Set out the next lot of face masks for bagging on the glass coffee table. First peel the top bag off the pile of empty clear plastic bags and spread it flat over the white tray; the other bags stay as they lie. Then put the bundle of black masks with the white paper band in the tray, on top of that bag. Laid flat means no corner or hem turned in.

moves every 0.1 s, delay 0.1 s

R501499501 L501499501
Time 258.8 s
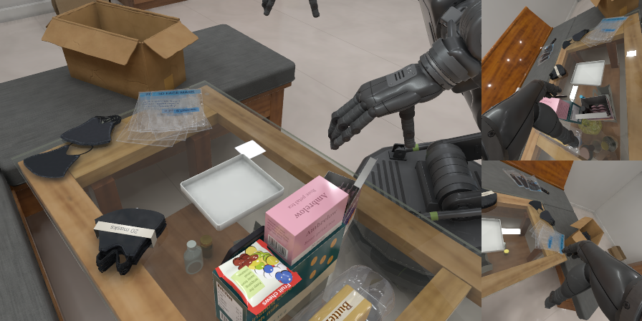C540 R529583489500600500402500517096t515488623i521606624m504606625r487607622l472604602e564540564 L552595379500600500598500483096t515512623i521394624m504394625r487393622l472396602e628599355

Rm500498500
Ri498500500m500481499r500489501l500498501
Ri496500500m500456485r500458494l502476507 L501498500
Ri495500500m502446462r502437467l506446496
Rm502460457r503451448l507440468
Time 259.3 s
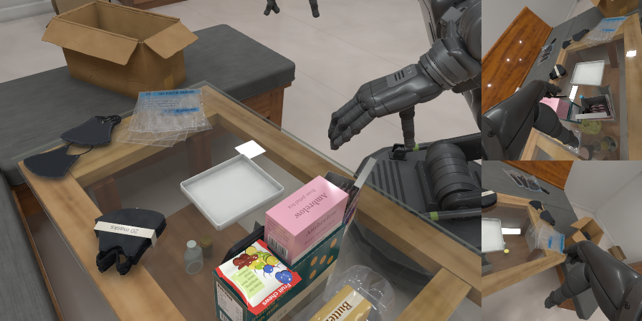C540 R529583489500600500402500517085t515488623i518605624m504571616r487575620l473588608e564540564 L552595379500600500598500483096t515512623i521394624m504394625r487393622l472396602e628599355

Ri498500500m502484470l505463455
Rl501490466
Rm500499494l500500486
Rm500500496r500500498l500502495
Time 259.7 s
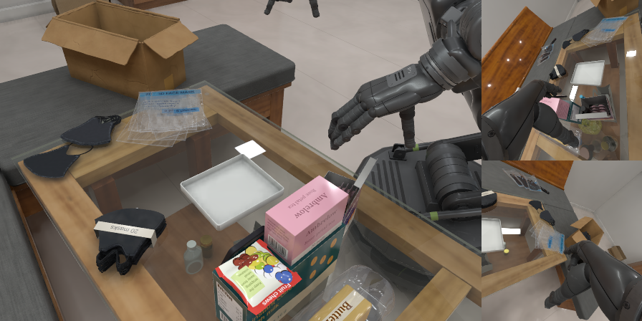C540 R529583490500600500402500517072t515488623i515605624m506544578r490540571l478538564e564540564 L552595379500600500598500483096t515512623i521394624m504394625r487393622l472396602e628599355

R501499500m500500497r500501496l500501497
R501501500498502499500
R502505499495504496500r500500498e499503502
R502509499491508493500r500500499e499504503
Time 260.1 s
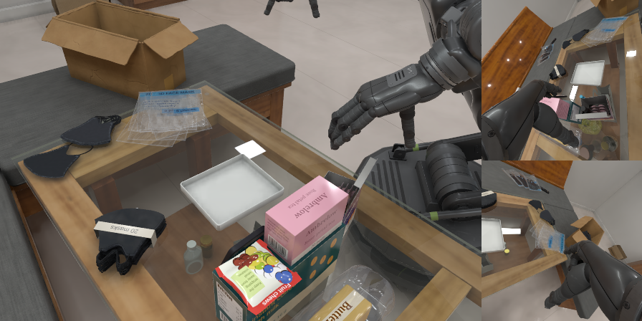C540 R529584489501600499402501519072t515488623i515606624m506544575r490540567l478539560e564540564 L552595379500600500598500483096t515512623i521394624m504394625r487393622l472396602e628599355

R502512497487512490500e499505505
R503514496484516487500e499506506
R504516495481519484500e499507507
R503517494479524481500e498510508 L501499501
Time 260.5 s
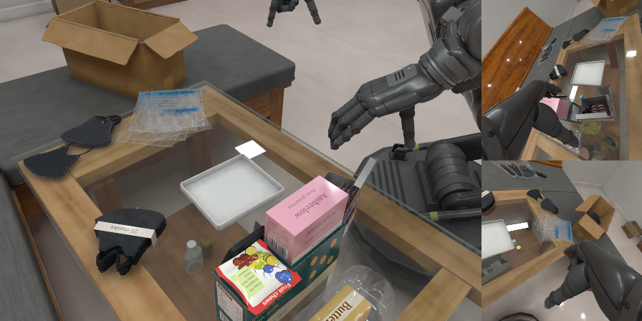C540 R530589487514597479408521534072t515488623i515606624m506544575r490540566l478539560e563542566 L552595379500600500598500483096t515512623i521394624m504394625r487393622l472396602e628599355

R502516493477529478500e498511510
R501515492475534475500e499511511
R498513492475539472500e499513512
R494510492474545468500e500513513
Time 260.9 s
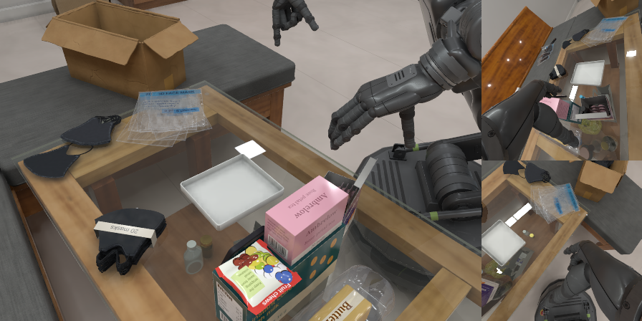C540 R531595482525577441441560553072t515488623i515606624m506544575r490540566l478539560e563546570 L552595379500600500598500483096t515512623i521394624m504394625r487393622l472396602e628599355

R489508493475548466500e500516514
R484505496476552462500e501516515
R478505501477554459500e501519516
R470504506477556455500e502518516
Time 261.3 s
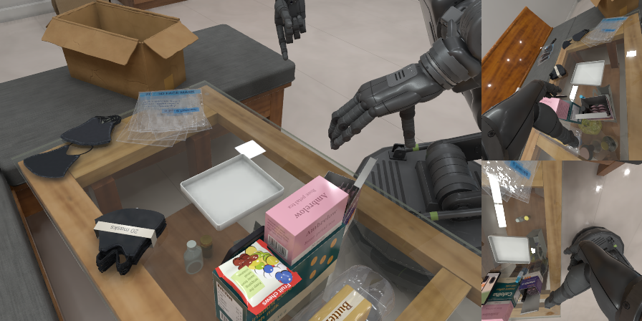C540 R525597478501543409515589542072t515488623i515606624m506544575r490540566l478539560e563551576 L552595379500600500598500483096t515512623i521394624m504394625r487393622l472396602e629599355

R464504511478557453500e503517515
R461506517478557451500e503518515
R458508523479556450500e504517515
R456512530478554449500e504517514
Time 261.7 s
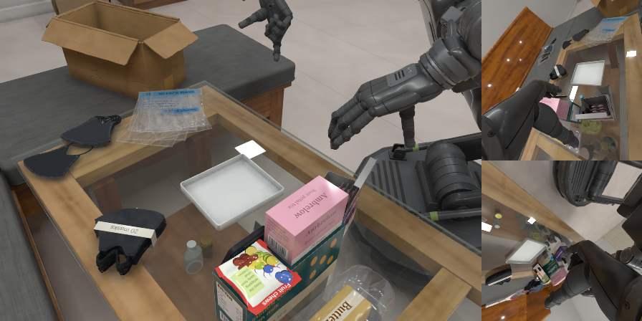C540 R508599483452531418577559477072t515488623i515606624m506544575r490540566l478539560e564558582 L552595379500600500598500483096t515512623i521394624m504394625r487393622l472396602e629599355

R456513535477552449500e504517513
R458517541477550450500e506516514
R461519544477547453500e505516512
R464520545476544456500e506514511
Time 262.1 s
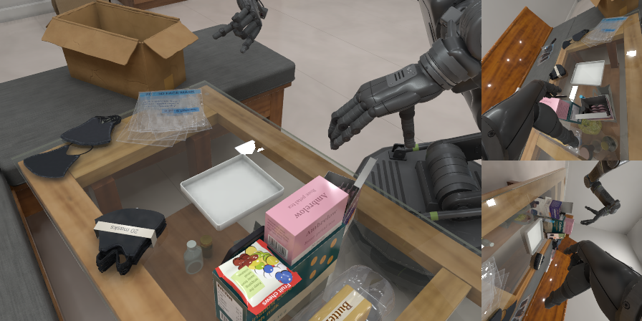C540 R490607499433554449555490417072t515488623i515606624m506544575r490540566l478539560e566564588 L552595379500600500598500483096t515512623i521394624m504394625r487393622l472396602e628599355

R468521547476541460500
R473522546477537464500
R477521544479533469500
R481518540481529473500
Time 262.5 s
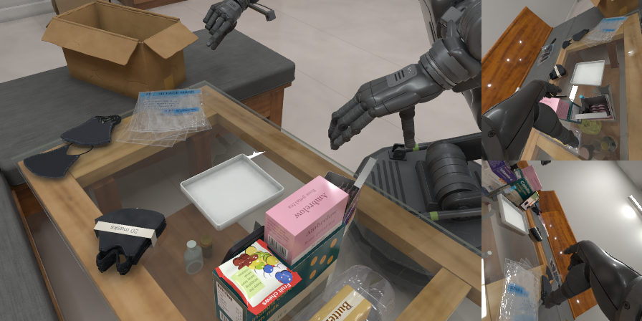C540 R477617518444574463488449415072t515488623i515606624m506544575r490540566l478539560e569569592 L552595379500600500598500483096t515512623i521394624m504394625r487393622l472396602e629599355

R486517536484525477500
R489514530486521482500
R493510523490516488500
R496507516493511492500
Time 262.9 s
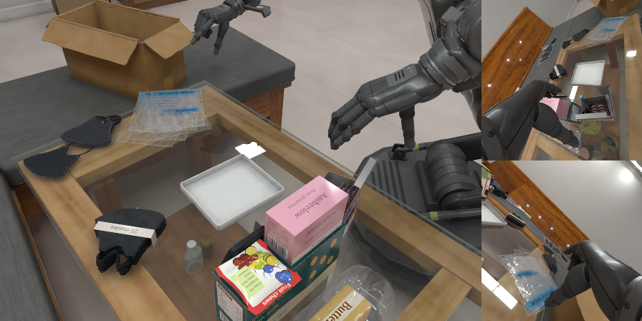C540 R472624531456581462446442438072t515488623i515606624m506544575r490540566l478539560e571572595 L552595379500600500598500483096t515512623i521394624m504394625r487393622l472396602e629599355

R499502508496505496500
R500500503
R500499500500500500500
R501499500
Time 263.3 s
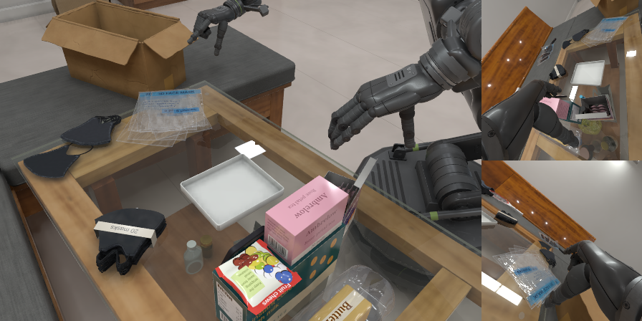C540 R471625534458582461439443445072t515488623i515606624m506544575r490540566l478539560e572573596 L552595379500600500598500483096t515512623i521394624m504394625r487393622l472396602e629599355

hold
Rt500502500i500499500
R499504499t500507502i500493502
R496511496t500512501i500488501
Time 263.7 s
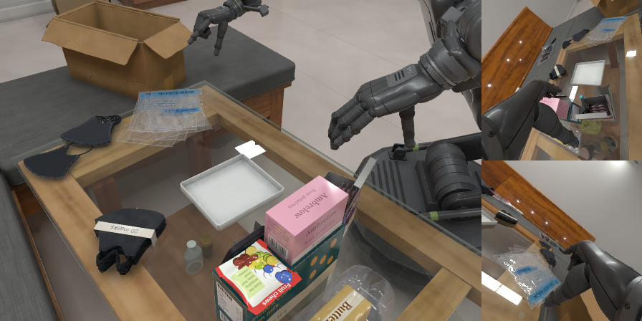C540 R471625534458582461439443445070t515489623i515604624m506544575r490540566l478539560e572573596 L552595379500600500598500483096t515512623i521394624m504394625r487393622l472396602e629599355

R494519494t500515501i500485501
R493521493i500488500
R493522493t500510500i500488500
R493521493t500511500i500488500
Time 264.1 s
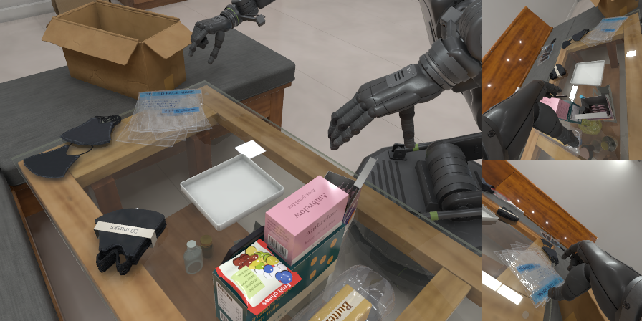C540 R468633532458582461439443445046t515505625i515587625m506544575r490540566l478539560e569578593 L551595379500600500598500483096t515512623i521394624m504394625r487393622l472396602e629599355

R494522493t500511500i500489500
R493522494500501501500t500509500i500495500
R494520494t500500499i500497500l501500499
R495516495t501510498i501487497m500500498r500500498l501500498
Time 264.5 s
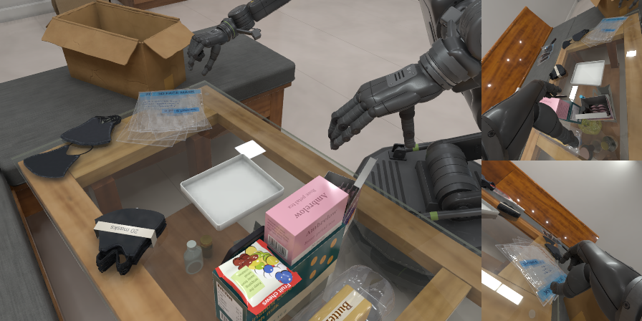C540 R465642529457582462439443445028t515517625i515576626m506544575r490540566l478539560e566586588 L552595379500600500598500483096t515512623i521394624m504394625r487393622l472396602e629599355

R497509497t500501500i500499500m500500499r499500500l501500500
Rt500506499i500495499r500500499l500500499
Rt499498501i499506501m500500501r500500501l500500501
hold
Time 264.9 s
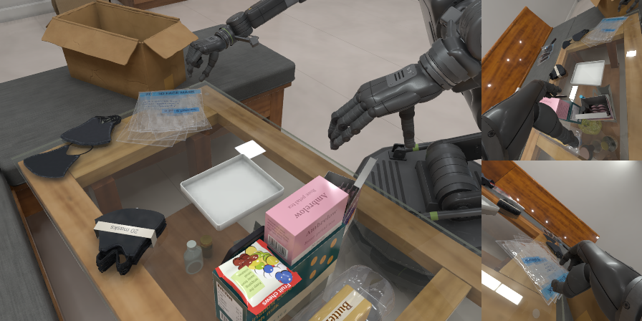C540 R464646528457582462439442445020t515521624i516570625m506544573r490540565l479539559e565590584 L551595379500600500598500483096t515512623i521394624m504394625r487393622l472396602e629599355

hold
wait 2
R502497501
hold
hold
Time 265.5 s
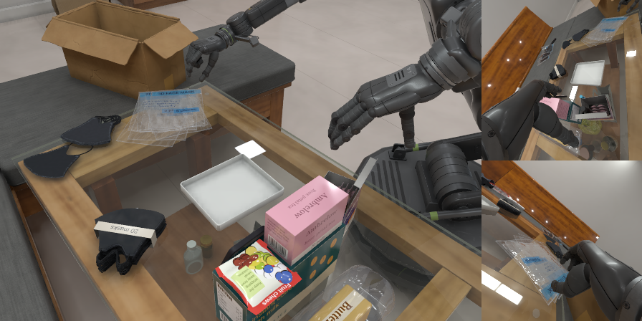C540 R464646528457582462439442445025t515519625i515574625m506544574r490540566l479539560e565590585 L551595379500600500598500483096t515512623i521394624m504394625r487393622l472396602e629599355

hold
R499504499
R497510498
R496516497
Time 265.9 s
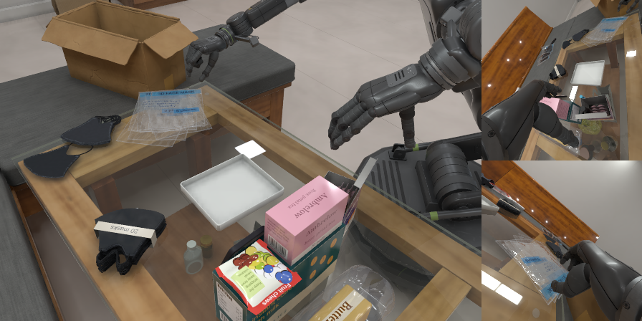C540 R463647528457582462439442445025t515519625i515574625m506544574r490540566l479539560e565591585 L552595379500600500598500483096t515512623i521394624m504394625r487393622l472396602e629599355

R495517497
R497515498500499500500
R499512499
hold
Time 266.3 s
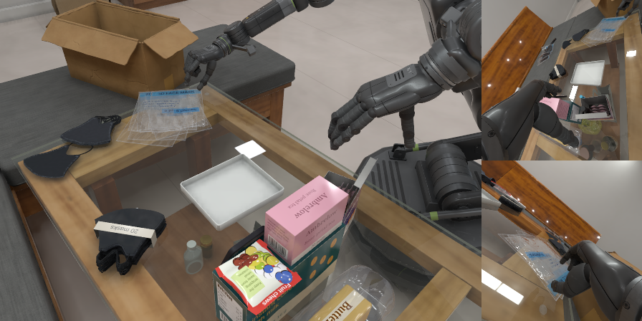C540 R462654527457582461440443445025t515519625i515574625m506544574r490540566l479539560e563596579 L551595379500600500598500483096t515512623i521394624m504394625r487393622l472396602e629599355

R501502500
hold
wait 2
R501500500
R501502500
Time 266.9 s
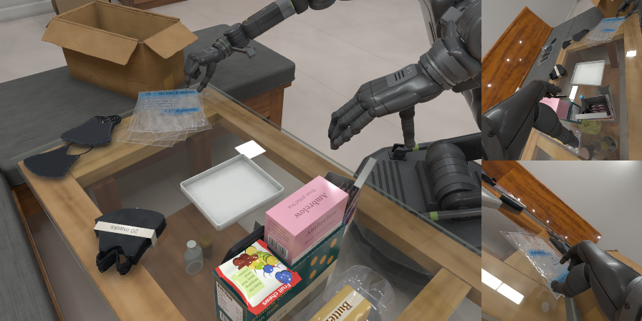C540 R461655527457582461440443445025t515519625i515574625m506544574r490540566l479539560e563597578 L551595379500600500598500483096t515512623i521394624m504394625r487393622l472396602e629599355

R501504500
R501504501500501500500
R501505501
R502505501
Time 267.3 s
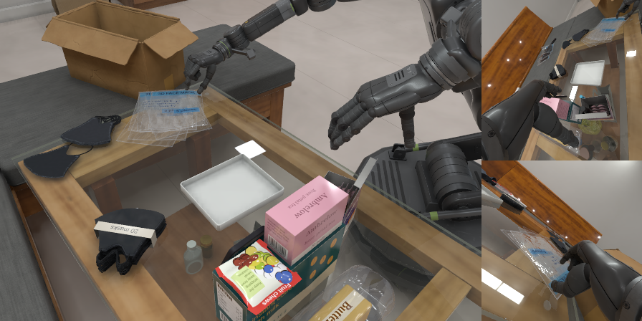C540 R461657526457582462439443445025t515519625i515574625m506544574r490540566l479539560e563598577 L551595379500600500598500483096t515512623i521394624m504394625r487393622l472396602e629599355

R501498500
R501497500
hold
hold
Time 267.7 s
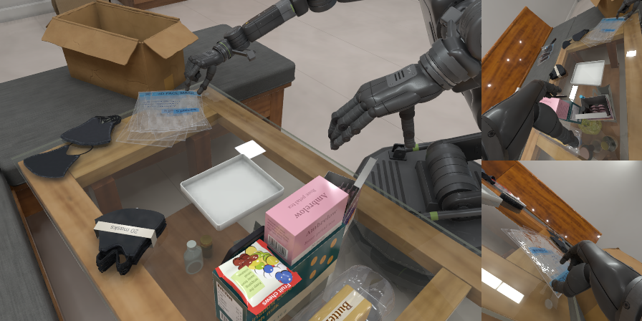C540 R461657526457582462439443445024t515520625i515574625m506544574r490540566l479539560e563599577 L551595379500600500598500483096t515512623i521394624m504394625r487393622l472396602e629599355

hold
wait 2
R502500500
R506500500500503500500
R511500499500506500500
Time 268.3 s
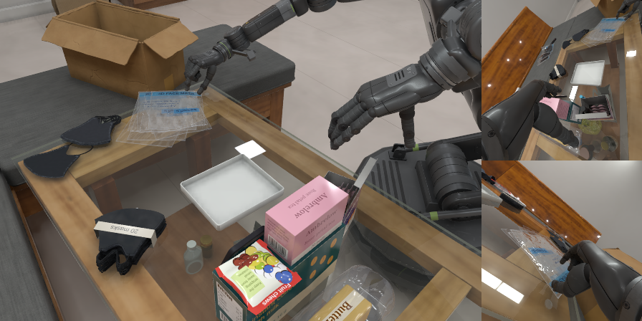C540 R462657526457582462439443445024t515520625i515574625m506544574r490540566l479539560e563599577 L552595379500600500598500483096t515512623i521394624m504394625r487393622l472396602e629599355

R514500498500508500500
R516500497500508500500
R516500496500508500500t501498500
R516499497500509500500t501497500
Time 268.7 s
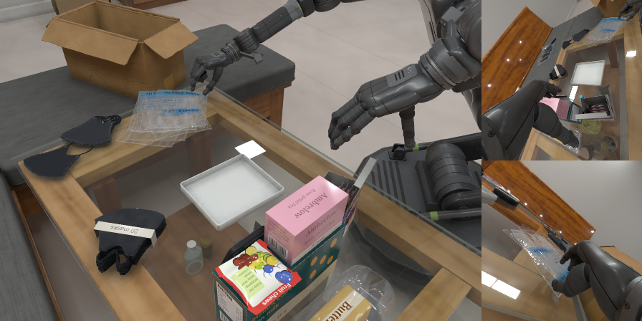C540 R467657526454582467433443452023t515521624i515574625m506544574r490540566l479539560e568601585 L552595379500600500598500483096t515512623i521394624m504394625r487393622l472396602e629599355

R516499496499509500500
R516499497499509500500t501496500
R516499497500508501500t500497500
R515499498500509501500t500497500
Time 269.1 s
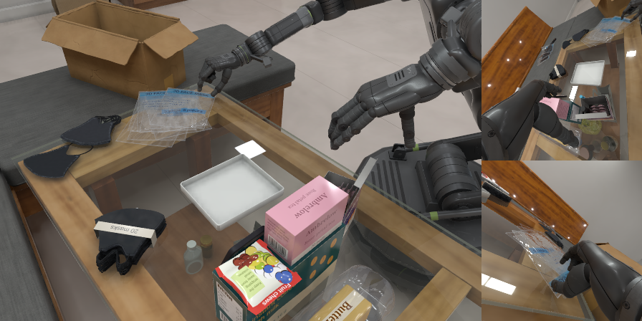C540 R473657524450582472428443461025t516520624i515574625m506544574r490540566l479539560e576611589 L552595379500600500598500483096t515512623i521394624m504394625r487393622l472396602e629599355

R515500498500509500500
R515500498500509500500
R516500497500509500500e519528492
R516499497500509500500
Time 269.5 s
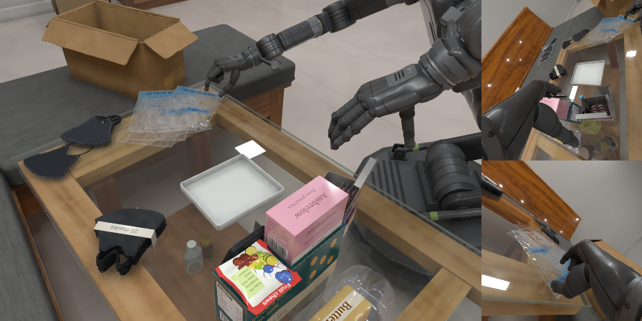C540 R479657524447582479424443470025t515519624i515574625m506544574r490540566l479539560e584622589 L552595379500600500598500483096t515512623i521394624m504394625r487393622l472396602e629599355

R516500497500509500500
R515499498500509501500
R516500497500509501500
R515499497500509500500
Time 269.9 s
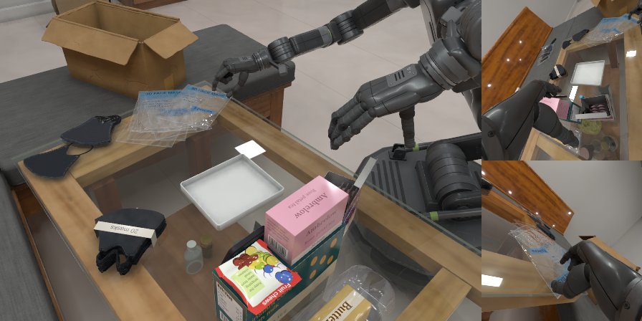C540 R485657523445582486421443480025t515519624i515574625m506544574r490540566l479539560e591632586 L552595379500600500598500483096t515512623i521394624m504394625r487393622l472396602e629599355

R514499497500508500500t499498501
R512498498500507500500
R508494499
R503488500
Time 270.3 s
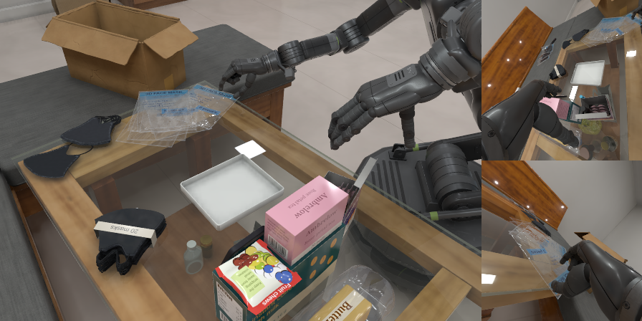C540 R490657522444582492419443488026t515518625i515574625m506544574r490540566l479539560e596638582 L552595379500600500598500483096t515512623i521394624m504394625r487393622l472396602e629599355

R500485500t501501500
R500486500
hold
R501495501t500501499
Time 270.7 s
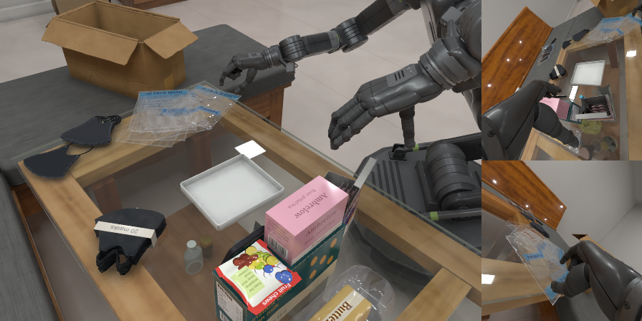C540 R490652522444582492419443488026t515518625i515574625m506544574r490540566l479539560e595637582 L552595379500600500598500483096t515512623i521394624m504394625r487393622l472396602e629599355

hold
hold
hold
R502501501498497501500t500502500i500498500
R505502503497494501500t500507499i500493499m500500498r500500498l500500498
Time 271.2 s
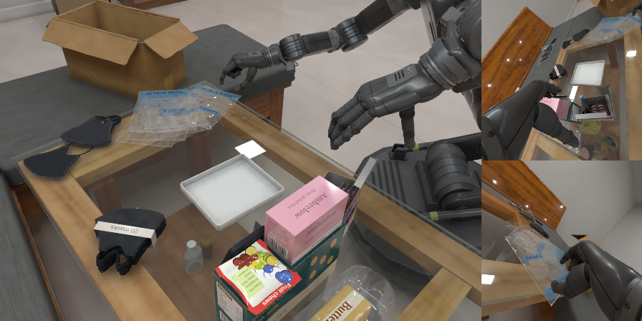C540 R490652522444582492419443488025t515519624i515574625m506544574r490540566l479539560e595637583 L552595379500600500598500483096t515512623i521394624m504394625r487393622l472396602e629599355

R506502505495491500500t500501500i500498500m500500501r500500499l500500499
R505500505495490500500i500501500m500500501r500500501l500500501
R503500505494489500500t500497501r500500501l500500501
R504500504494488500500
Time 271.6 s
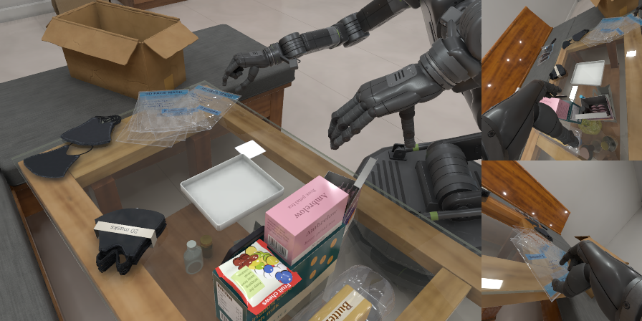C540 R492653523444581482421442483021t515522624i515572625m506543574r490540565l479539559e597634588 L552595379500600500598500483096t515512623i521394624m504394625r487393622l472396602e629599355

R503500505494489500500
R504499505495489501500t500501500i500501500
R504500504495489501500i499500500
R503500504494489500500i500501500
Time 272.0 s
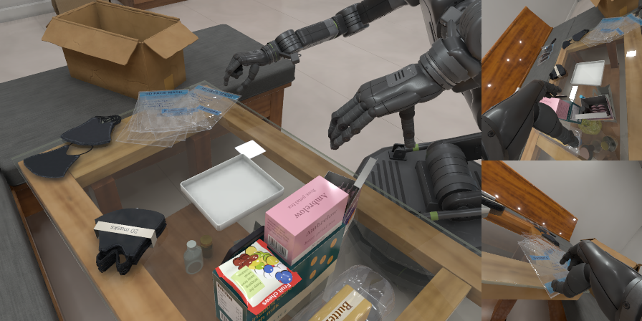C540 R493653524448579468424440475023t515520624i515573625m506544574r490540566l478539560e598628595 L552595379500600500598500483096t515512623i521394624m504394625r487393622l472396602e629599355

R503500504494489500500i500499500
R503499505494489500500
R504500505495489500500t500504500i500496500m500500499r500500499
R503500505495488500500t500501500i500499500m500500499r499500500
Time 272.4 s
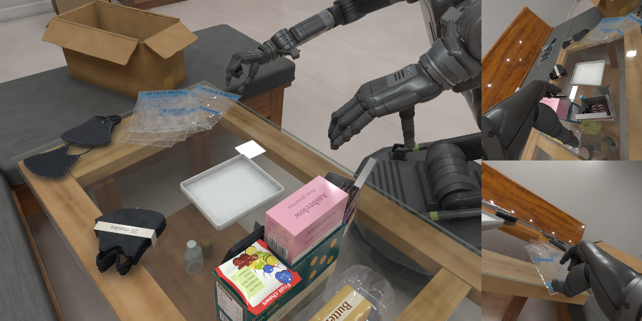C540 R494653525454576454429437469022t515521624i515573625m506544574r490540566l478539560e595619601 L551595379500600500598500483096t515512623i521394624m504394625r487393622l472396602e629599355

R503500505494488500500t500504500i500497500r500500499
R503499505494489501500t500499500i499500500m500500501r500500501
R504500505494489500500
R504500504495489500500
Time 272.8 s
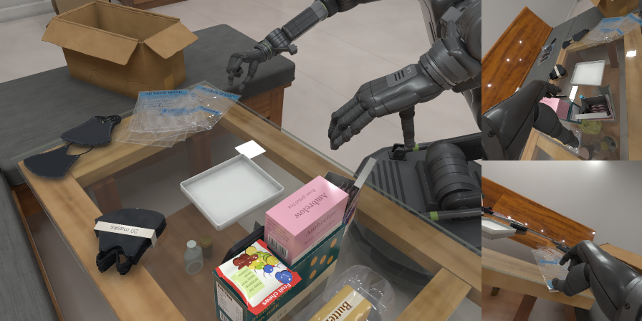C540 R495653527461572442434434463018t515524624i515571625m506543574r490540566l478539560e590608604 L551595379500600500598500483096t515512623i521394624m504394625r487393622l472396602e629599355

R503500504495489500500
R504500503495489500500t500501500
R504500504495489500500t500501500
R503500504495489501500
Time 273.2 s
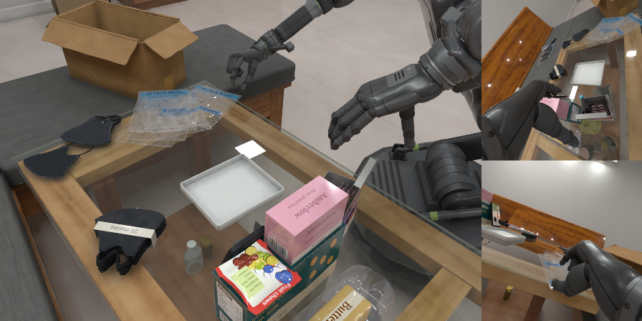C540 R497654528471567432440432458020t515522624i515571625m506543574r490540567l478539560e585604602 L552595379500600500598500483096t515512623i521394624m504394625r487393622l472396602e629599355

R503500504494488501500i500499500
R503501504494488500500i501500500
R503503504494489500500t500505499i501496499m500500499r500500499l501500499
R503507504495490500500t499500500i500499500m500501500l501500500
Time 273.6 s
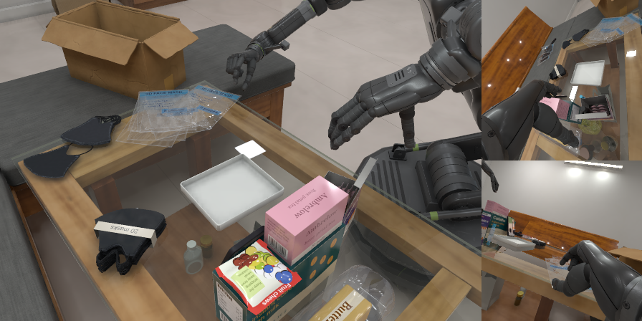C540 R498654529482561423448428455019t515523624i515571625m506543574r490540567l478539560e580605598 L551595379500600500598500483096t515512623i521394624m504394625r487393622l472396602e629599355

R502517503t500503500i500497500m500500499
R500525500499497500500t500498501i500501501m500500501
R495524496t500498500
R489517493
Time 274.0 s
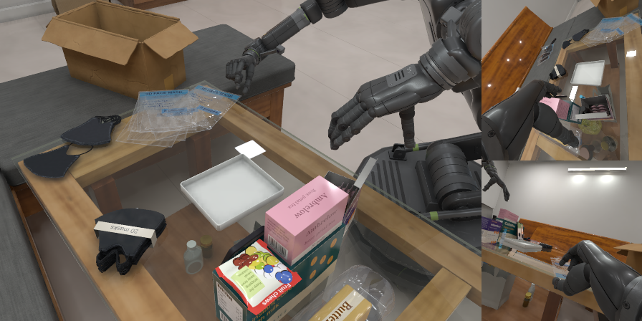C540 R499660530490558419452426453016t515525624i516569625m506543574r490540566l479539559e576610590 L552595379500600500598500483096t515512623i521394624m504394625r487393622l472396602e629599355

R485504491i499500500
R486495491
R491485494
R497481498
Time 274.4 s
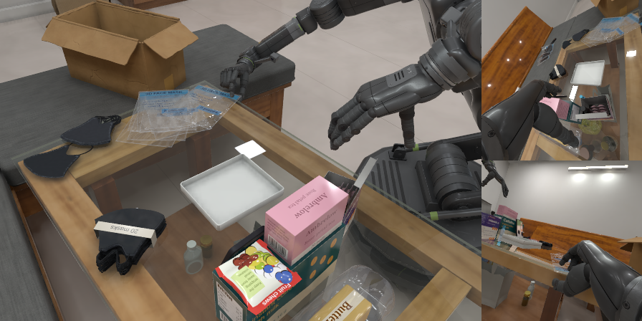C540 R494664527490558419452426453019t515523624i515570626m506543574r490540566l479539559e571614580 L551595379500600500598500483096t515512623i521394624m504394625r487393622l472396602e629599355

R501479501
R501481501
R501487500
hold
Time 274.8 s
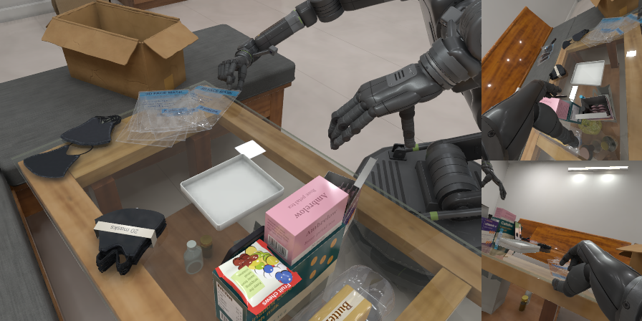C540 R493657526490558419452426453019t515523624i515570626m506543574r490540566l479539559e572609585 L552595379500600500598500483096t515512623i521394624m504394625r487393622l472396602e629599355

hold
Rt500502500i500496500
Rt500505500i500494500
Ri500493500
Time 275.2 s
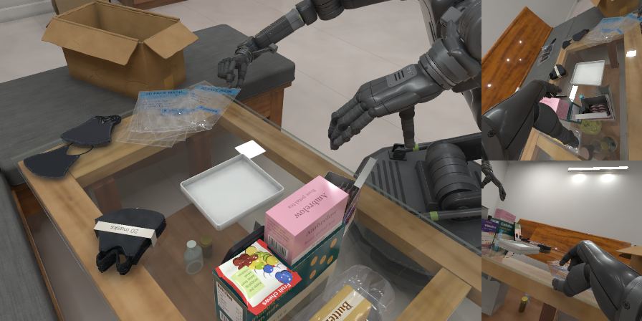C540 R493656526490558419452426453017t515524624i515569626m506543574r490540566l479539559e572609586 L552595379500600500598500483096t515512623i521394624m504394625r487393622l472396602e629599355

Rt500504500i500493500
Rt500504500i501493500
Ri501493499
Rt500504500i501493499
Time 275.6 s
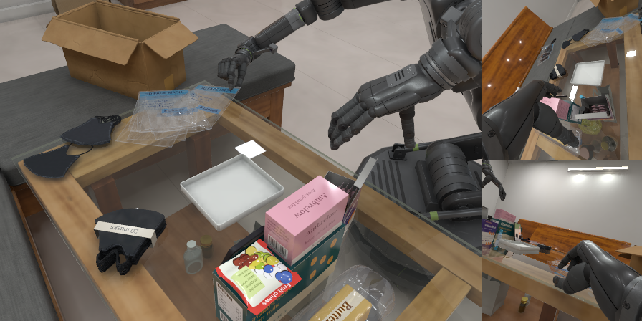C540 R493656526490558419452426453007t515530624i516560626m506543575r490540566l479539559e572609586 L552595379500600500598500483096t515512623i521394624m504394625r487393622l472396602e629599355

Rt500504500i501494500
Rt500504500
Rt500504500i501495500
Rt500504500i501495499
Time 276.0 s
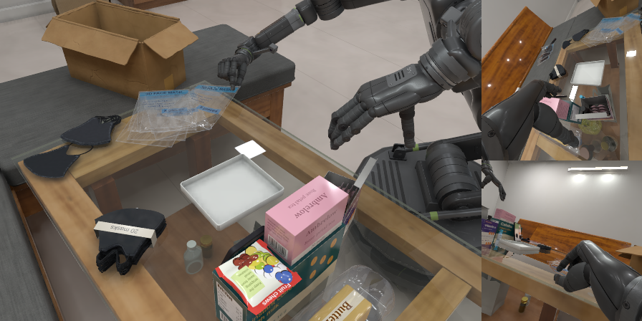C540 R493656526490558419452426453000t515534624i517553626m506543575r490540566l479539559e572609586 L552595379500600500598500483096t515512623i521394624m504394625r487393622l472396602e629599355

Rt500505500i500495499
Rt500505500i500496499
Rt500506500
Ri500499500
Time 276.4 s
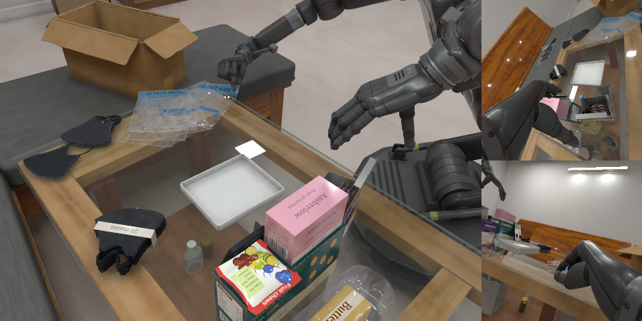C540 R493656526490558419452426453000t515536625i517551625m506543575r490540566l479539559e572609586 L552595379500600500598500483096t515512623i521394624m504394625r487393622l472396602e629599355

Rt501507498i501494498m500500499
Rt501511496i502489496m500500497r500500498l500500498
Rt502515494i503485494r500500497
Rm500500497r500500497l501500497
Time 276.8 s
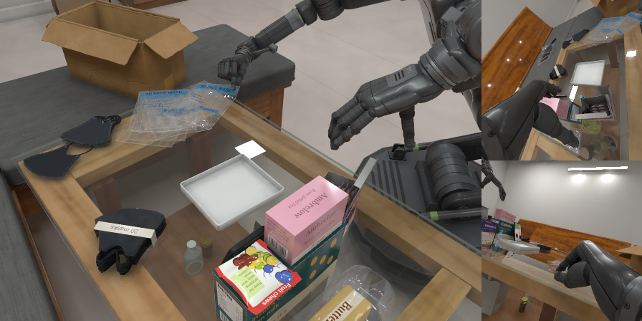C540 R493656526490558419452426453000t515537625i517550625m506544573r490540565l479539558e572609586 L552595379500600500598500483096t515512623i521394624m504394625r487393622l472396602e629599355

Rt500517495i501487495m500500497r500500497
Rt501517495m500500497r500500497l501501498
Rm500500497r500500497l500500498
Rm500500497r500500497l500500498
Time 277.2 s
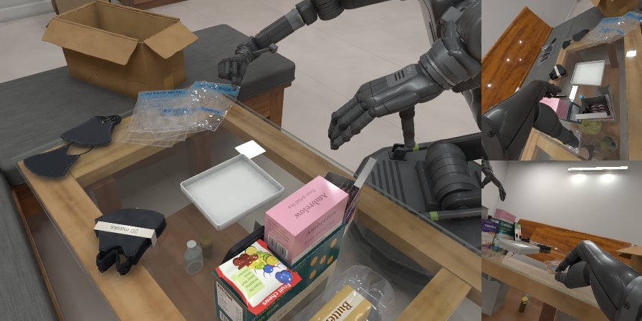C540 R493656526490558419452426453000t513537625i518549625m506544569r490540561l479540555e572609586 L552595379500600500598500483096t515512623i521394624m504394625r487393622l472396602e629599355

Rm500500497l500500498
Rm500500497r500501497l500501498
Rm500500497l500501498
Rm500501498
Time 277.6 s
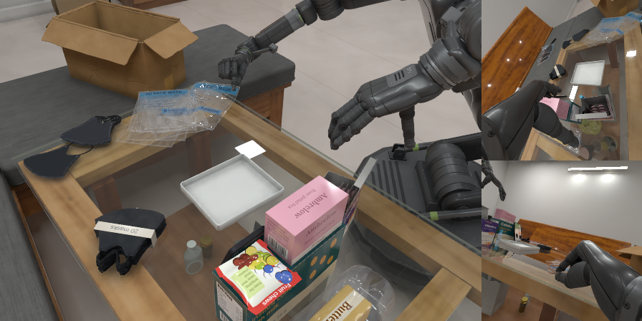C540 R493656526490558419452426453000t513537625i517549625m506544565r490540558l479540553e572609586 L552595379500600500598500483096t515512623i521394624m504394625r487393622l472396602e629599355

Rm500501498r500501499l500501499
Rm500501499l500501499
Rr499501499
Rr499501499
Rr500502499
R500494500
R499486500r500501500
R497474499
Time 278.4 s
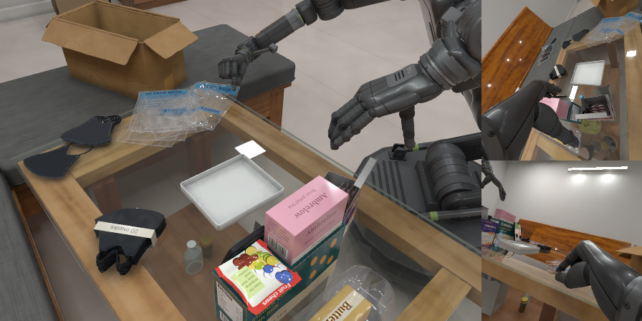C540 R493655526490558419452426453000t513537625i517549625m506545563r490543556l478542551e572609586 L551595379500600500598500483096t515512623i521394624m504394625r487393622l472396602e629599355

R495464498
R493457498
R493454497499500501500
R492454496498501502500
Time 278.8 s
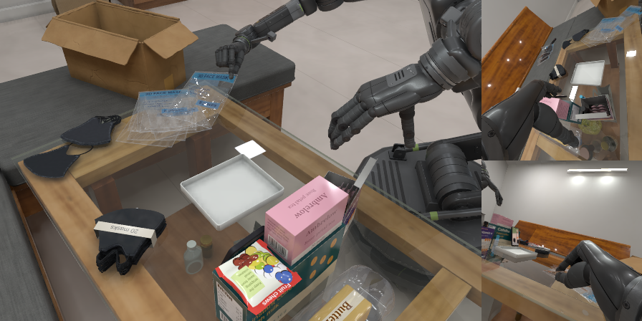C540 R491643525490558419452426453000t513537625i517549625m506545563r490543556l478542551e572602590 L552595379500600500598500483096t515512623i521394624m504394625r487393622l472396602e629599355

R490452493497501503500e496478504
R489453491497502504500e494480500
R487452489496502505500
R486452486494502506500
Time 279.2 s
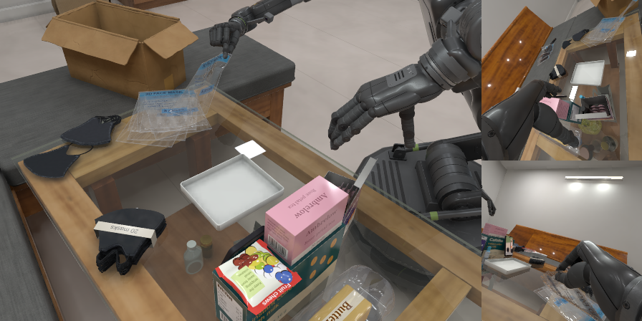C540 R486625522487555417454423456000t513537625i517549625m506545563r490543556l478542551e571593593 L551595379500600500598500483096t515512623i521394624m504394625r487393622l472396602e629599355

R485453485493503507500
R485455485493503507500
R486457486494503507500
R489465488495502505500i502487495
